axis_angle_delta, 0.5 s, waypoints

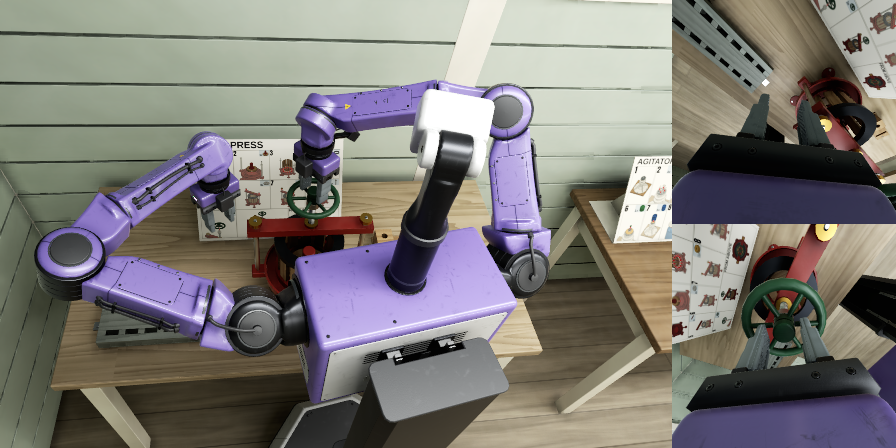R 400 56 379, 0 0 -100, -88 -48 0, 44. L 421 270 300, -1 0 -100, 44 -90 0, 41. Base. Camera -317 287 1198, 58 -24 -78, -27 -96 9

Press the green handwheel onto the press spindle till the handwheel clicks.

right position: 3.9 -7.0 4.0; gripper: 7.9
left position: -0.1 0.0 0.0
base: 0.0 0.0 0.0
